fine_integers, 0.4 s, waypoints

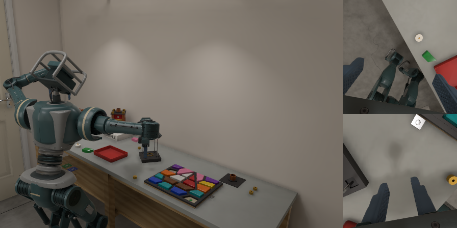R 308 -397 94, -1 0 -100, -92 -40 1, 35. L 369 288 374, 0 -1 -100, 46 -89 1, 110. Base. Camera -1044 -1010 764, 92 31 -26, 33 -94 4
30835,-39738,9449,26230,-17227,-124,3530,36899,28761,37356,30469,7424,-22,11000,0,0,0

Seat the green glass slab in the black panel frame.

32703,-27150,9451,30543,-7321,-129,3530,36922,28719,37350,30547,7326,-79,11000,13,13,-8
